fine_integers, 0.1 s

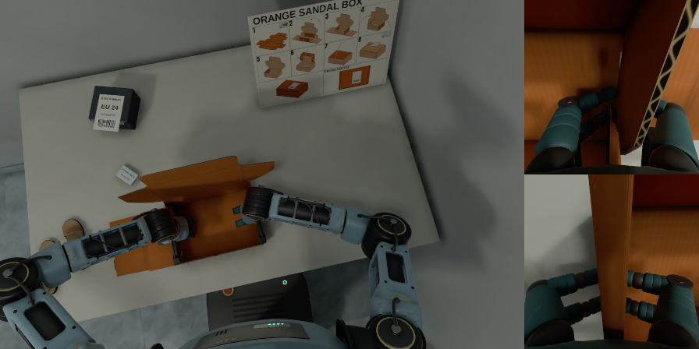R 377 -33 19, -1 5 -100, -10 99 5, 5, tips 19 -13 106, 19 8 103, -19 8 103, -19 -12 103. L 355 193 11, 0 0 -100, -11 99 0, 0, tips 18 15 119, 19 0 124, -19 -7 122, -19 7 121. Base. Camera 251 -38 1118, 22 -3 -98, -13 -99 0
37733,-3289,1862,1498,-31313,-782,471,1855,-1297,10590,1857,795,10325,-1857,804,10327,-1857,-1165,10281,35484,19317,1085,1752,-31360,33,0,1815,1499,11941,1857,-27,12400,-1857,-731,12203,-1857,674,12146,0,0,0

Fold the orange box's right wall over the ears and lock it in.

37784,-3423,1870,1633,-31202,-1912,0,1855,59,9597,1857,-46,9717,-1857,-124,9707,-1857,686,9159,35448,19331,621,1732,-31363,25,0,1815,1255,11955,1857,-112,12536,-1857,451,11534,-1857,-440,11553,0,-2,0
